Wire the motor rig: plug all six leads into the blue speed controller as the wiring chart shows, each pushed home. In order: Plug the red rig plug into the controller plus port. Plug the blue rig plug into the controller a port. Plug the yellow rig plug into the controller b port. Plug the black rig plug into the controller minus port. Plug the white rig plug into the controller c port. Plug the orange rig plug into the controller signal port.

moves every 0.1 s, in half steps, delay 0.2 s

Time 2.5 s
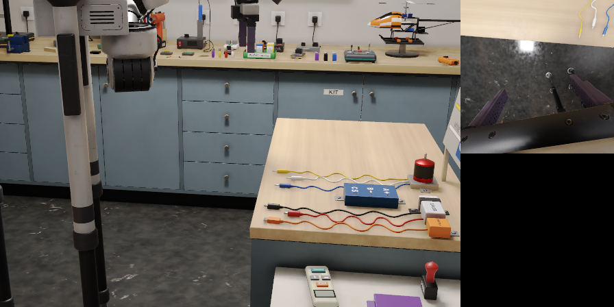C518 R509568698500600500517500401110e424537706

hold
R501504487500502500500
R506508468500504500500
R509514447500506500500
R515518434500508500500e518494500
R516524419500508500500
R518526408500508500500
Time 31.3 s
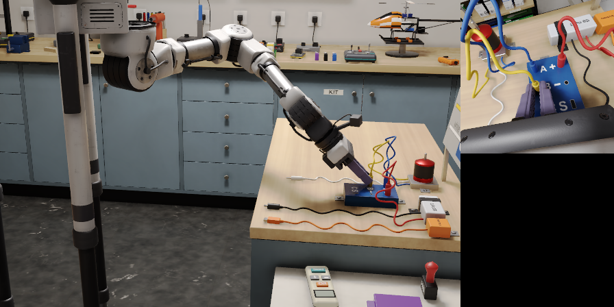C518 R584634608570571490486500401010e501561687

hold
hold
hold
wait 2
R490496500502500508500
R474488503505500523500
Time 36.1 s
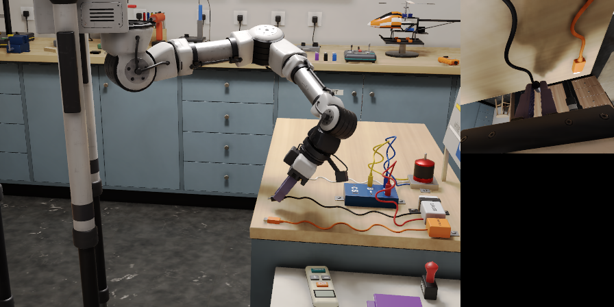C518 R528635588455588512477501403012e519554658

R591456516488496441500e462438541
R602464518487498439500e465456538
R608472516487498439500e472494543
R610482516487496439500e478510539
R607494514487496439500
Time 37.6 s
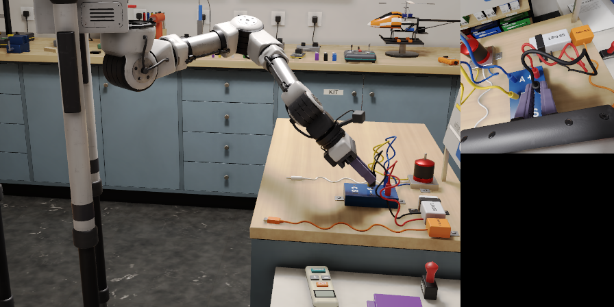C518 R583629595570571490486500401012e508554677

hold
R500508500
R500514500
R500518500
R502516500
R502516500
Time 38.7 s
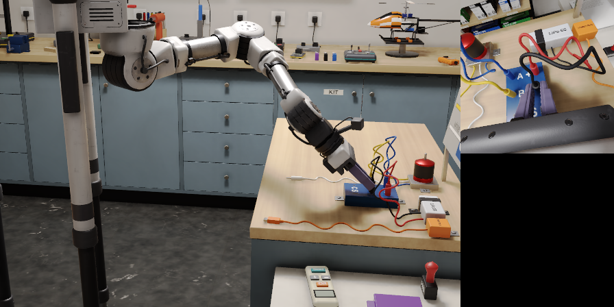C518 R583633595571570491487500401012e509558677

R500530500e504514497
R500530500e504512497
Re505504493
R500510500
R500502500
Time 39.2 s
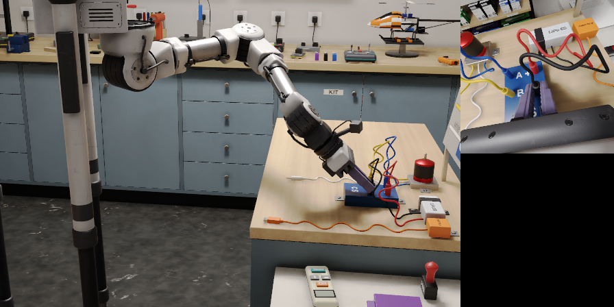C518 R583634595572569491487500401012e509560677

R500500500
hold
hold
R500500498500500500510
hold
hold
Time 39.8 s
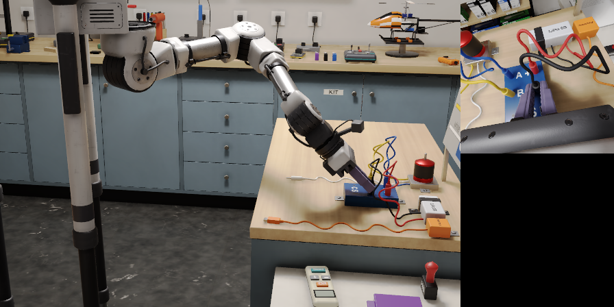C518 R583634595570570491487500401012e509558677

hold
hold
hold
R493496504500500508500
R477488507503500524500
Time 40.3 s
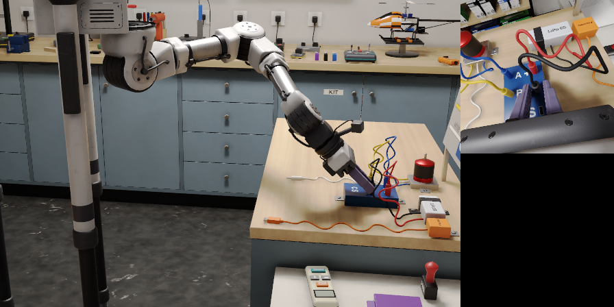C518 R583634594570570491487500401022e509558677

R459480511504498540500
R444474514505498552500
R432474526506496558500e487438497
R426474538507498562500e484454503
R425480552507498564500e482476514
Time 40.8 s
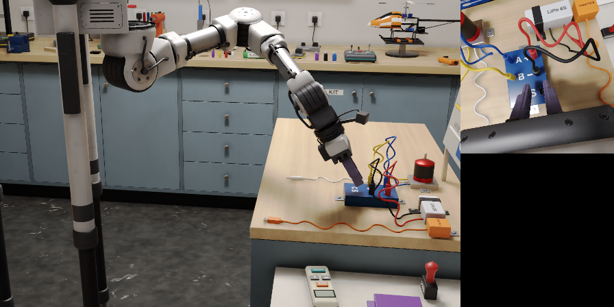C518 R574630597547588493488499401022e508549676

R428486568505498564500e482498520
R437494579505496564500e486510521
R444502585505496564500e495524515
R453512587507498564500e504530507
R463520587507498562500e514538497
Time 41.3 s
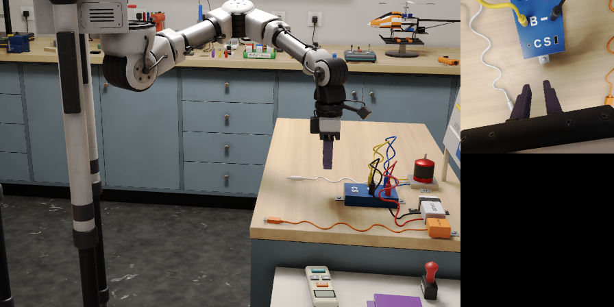C518 R555626614491600499492498400022e504545680

R472526579507498562500e525548484
R478532570507496564500e537558470
R484538552506498560500e542566458
R491538535506498550500e543562452
R496530519505500534500
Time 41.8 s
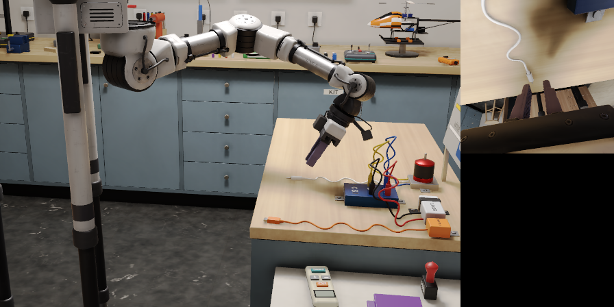C518 R549633633441581502495499400022e510557676

R498516509504500518500
hold
hold
hold
R484514499500504498500
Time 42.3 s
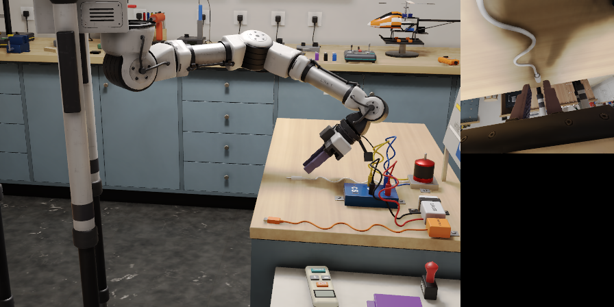C518 R548637635429570503495500400022e514564671

R469524498500508500500
R465528499500508500500
R478524501
R488518501
R496512501
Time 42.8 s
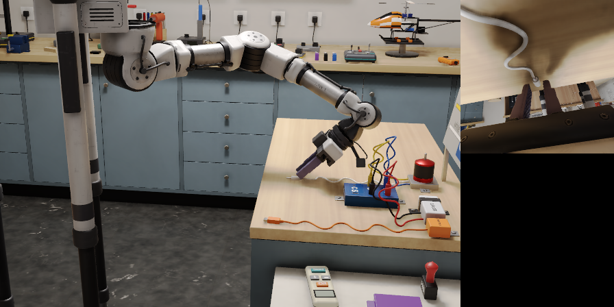C518 R542642635430571506491500400022e512565674

R500506500
hold
hold
R502504500500500500478
hold
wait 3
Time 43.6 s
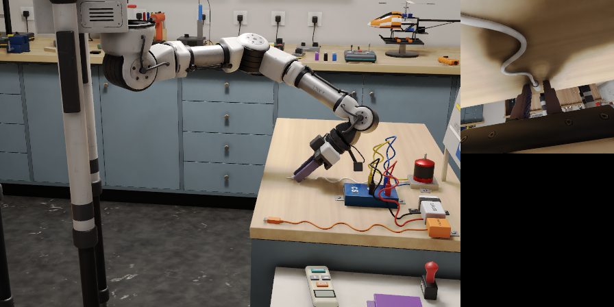C518 R542643635429570506491500400022e512566674

hold
hold
R501504504
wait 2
R500490502501500484500
R502474500497500466500e469444539
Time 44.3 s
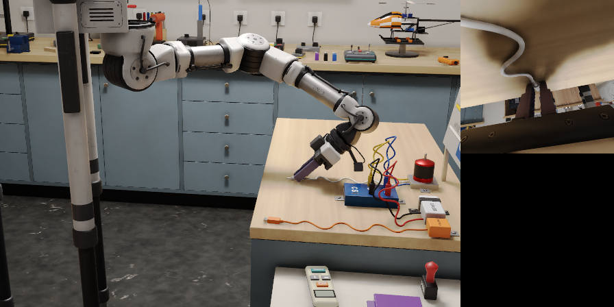C518 R542643635429570506491499400010e512566673

R507456492494502452500
R515448483492502444500
R525444472494502440500
R533446464492500440500
R542450455492500440500e460446523
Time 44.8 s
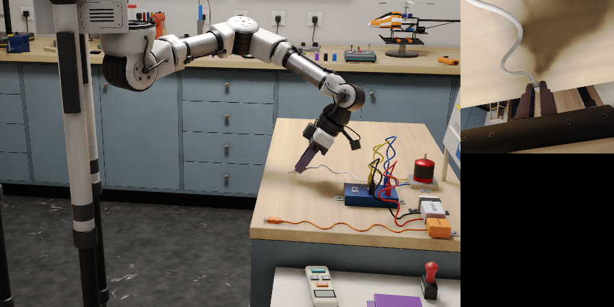C518 R543636633453588505490500401010e504554683

R550456447492502440500e470454512
R558466443493502438500e480464504
R564478444491502438500e490478500
R567490447491502438500
R565500452492502440500
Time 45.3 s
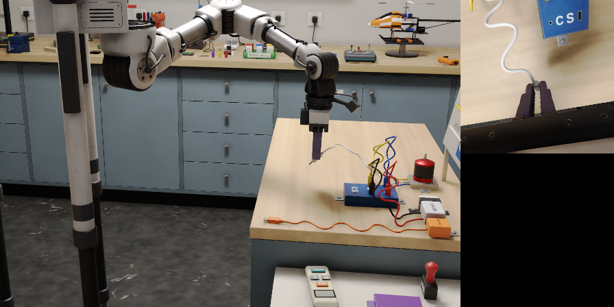C518 R556623620510599499488500401010e495540687

R563514460493502438500
R559522469494500440500
R546526478493500446500
R536526486493502457500
R520518496497500474500
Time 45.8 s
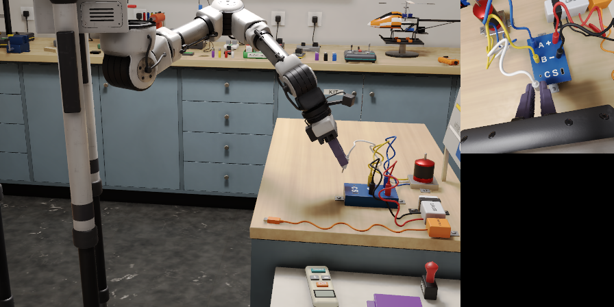C518 R570625611554584493487500401010e496544688

R508508500500500490500e501518504
Re502498498
hold
hold
hold
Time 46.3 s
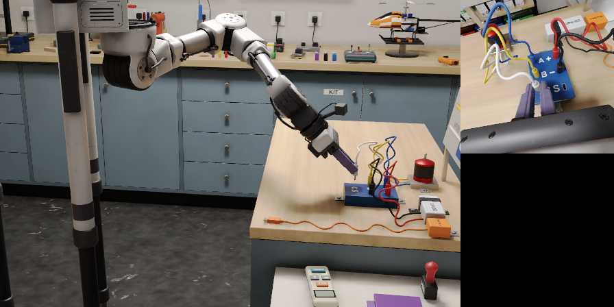C518 R575628609570571490486500401010e497554690

R498510500
R498518500
R500520502
R500516502
R500516500
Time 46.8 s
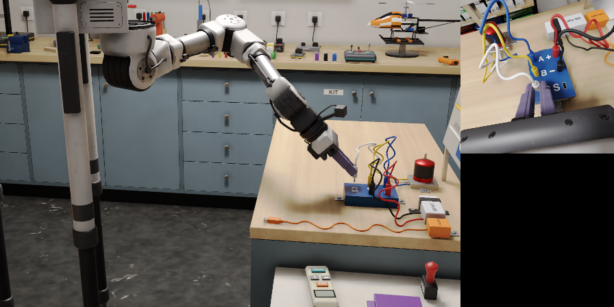C518 R575630609570571491486500401010e497556690

R500516500
Re504504497
hold
hold
hold
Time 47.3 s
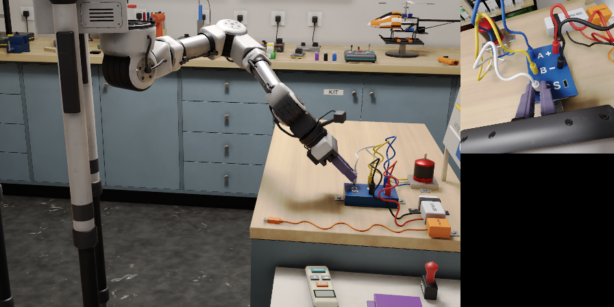C518 R575633609570571490486500401010e497558690

R500520502
R500532502
R500532502
hold
R500512502
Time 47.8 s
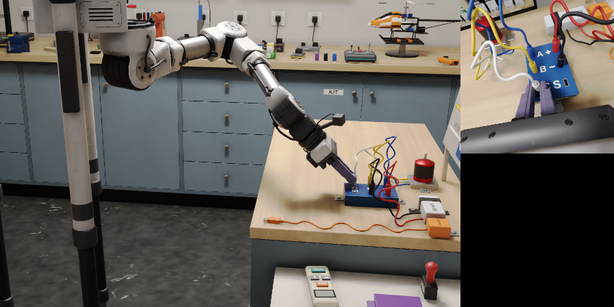C518 R575635609571570490486500401011e498560690

R500502502e503486495
R500500502e503484495
hold
hold
R500500500500500500515
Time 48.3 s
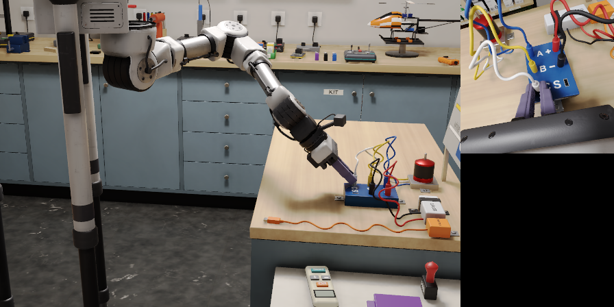C518 R575635609570571490486500401010e498559690

hold
hold
hold
hold
R500500500
R490496502502500508500
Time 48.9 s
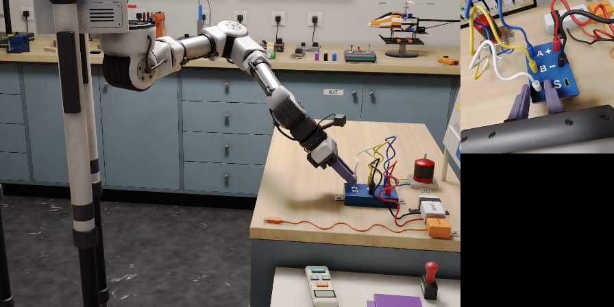C518 R575635609570571490486500401025e498559690

R472488504505500523500
R451478502508502539500
R434472497511502551500e504402469
R421472484512502557500e510434469
R413474465511502561500e524478468
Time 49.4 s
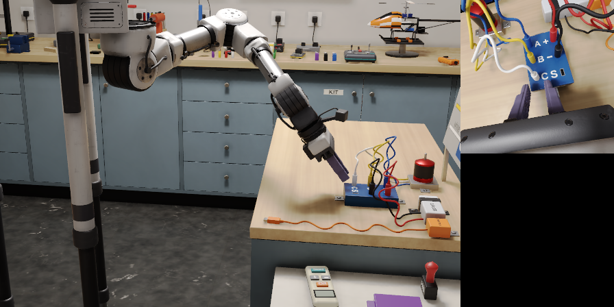C518 R566631609551585494485501401025e498546686

R409480445511504563500e542498455
R410486429511504563500e558502435
R415496418513504563500e570514416
R424504410513504563500e574530405
R434512408511504563500e574546393
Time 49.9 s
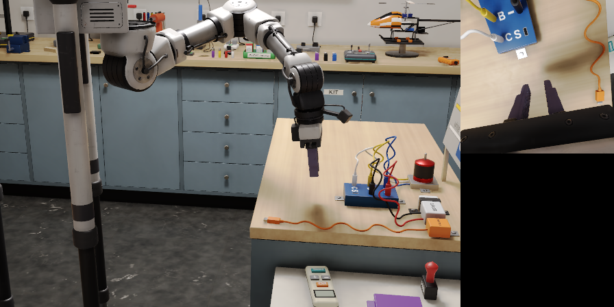C518 R547626597507600501482502402025e505542678

R442516408511502561500
R450524417513502561500
R458530425513502561500e546566386
R471534441510504555500e533564395
R483536457508502547500e521566414
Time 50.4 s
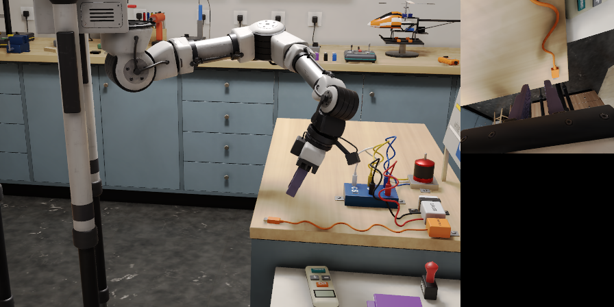C518 R531631574450586513478502402025e524558646

R489530476507502533500
R496518491
hold
hold
hold
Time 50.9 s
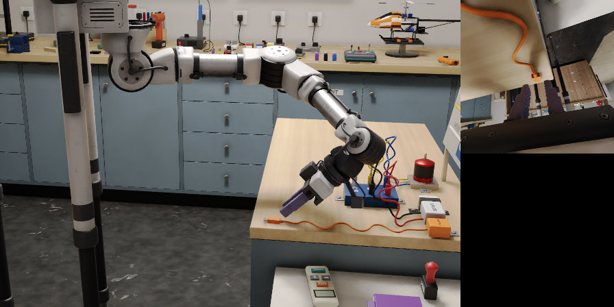C518 R528637568431571517476500403025e527568632

R484512503500498500500
R471524506500496500500
R471528508
R481524506
R488518502
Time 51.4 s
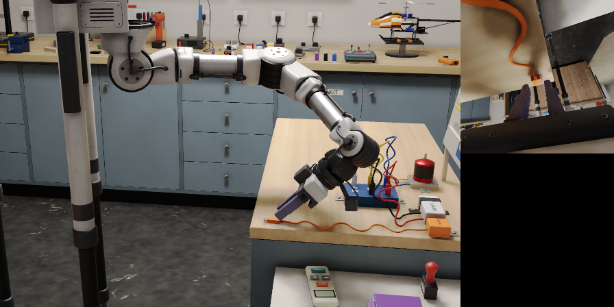C518 R525640568431571516478500403025e527569635

R496514501
hold
hold
hold
R500504500500500500474
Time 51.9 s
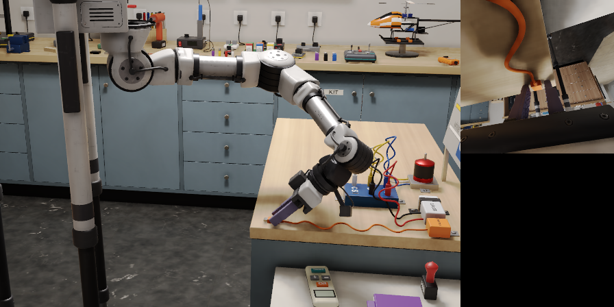C518 R523643569431571516478500403025e527571636

hold
hold
hold
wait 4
R502492502508492488500
R505480503516482478500
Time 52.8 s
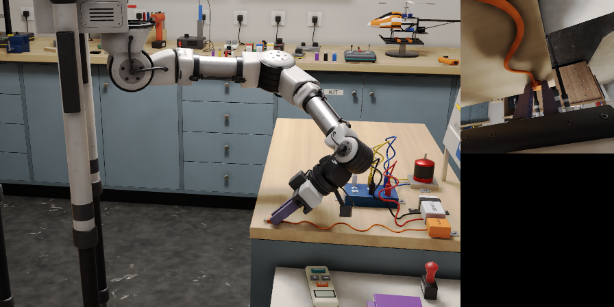C518 R523643569431570515478499402016e527571636

R509466502522472469500e497430515
R515460503523468464500e494418511
R526456507525466462500e490412510
R535456513527464462500
R546458517526464460500
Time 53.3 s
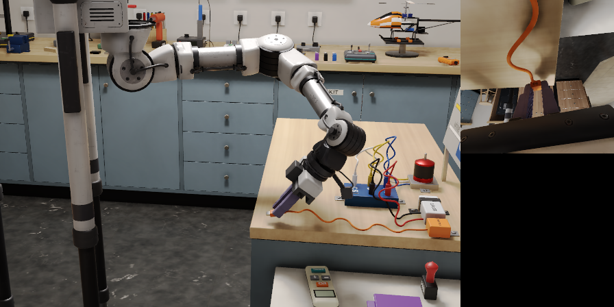C518 R525636569445582515499518402016e526555639

R553462520526466460500
R560466524527466462500
R563470528527464462500e491466494
R567476529526464460500e498492498
R570482530526466460500e499496496
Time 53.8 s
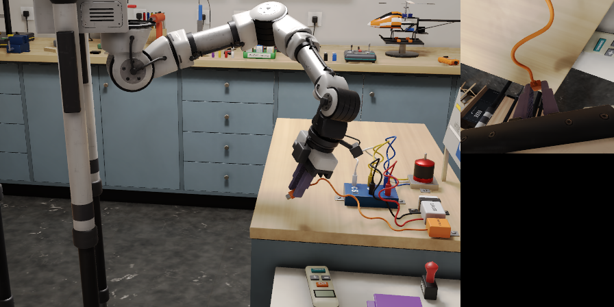C518 R536627574467592522534533412016e523541638

R572486532527466462500e501494485
R572490534529466461500e504502481
R569498535528466459500e505504476
R565504536526466460500e504500471
R560508534526466460500e503498465
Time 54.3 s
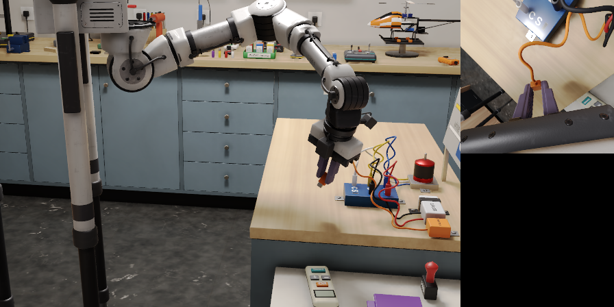C518 R554623582490592537570533437016e523539636

R556512533526466460500e506506460
R549518531526466460500e507512456
R541520528527466462500e507518456
R532520524524470466500e507522458
R523516520519476472500
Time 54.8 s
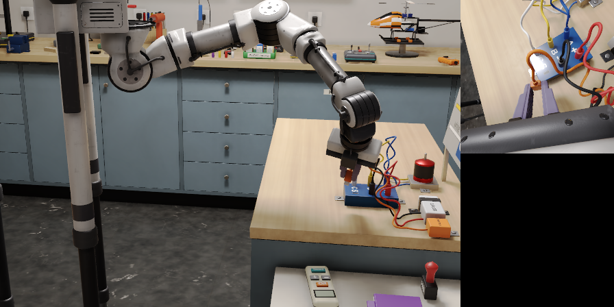C518 R569625590506581558593516468016e524541627

R513510512511486483500
hold
hold
R500500500
hold
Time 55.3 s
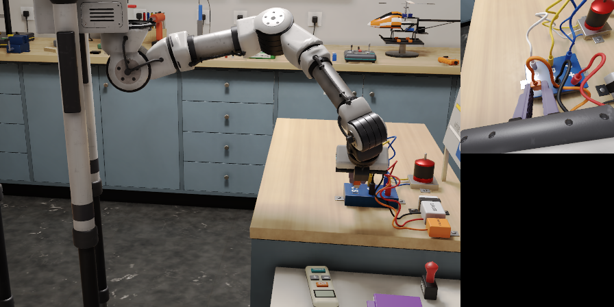C518 R574629595509571570599500486016e525545621

R498504502
R497512507
R498516509
R499516506
R498514502500500498500
R500512500
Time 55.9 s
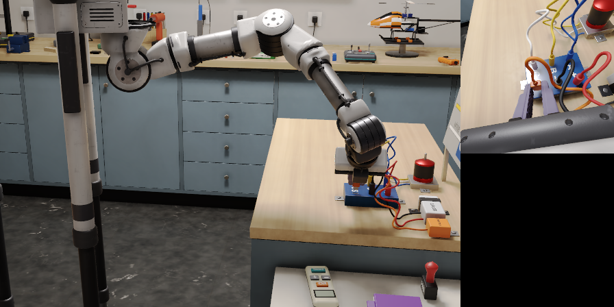C518 R573631596509571570599500486016e525546621

R500512500
R500514502
R500514502
R500512502
hold
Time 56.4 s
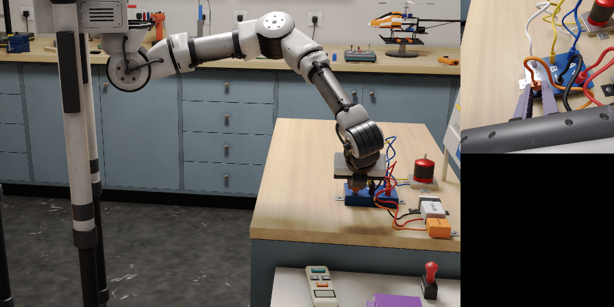C518 R573633596510571570599499486016e526548621

hold
R500520502
R500530502
hold
hold
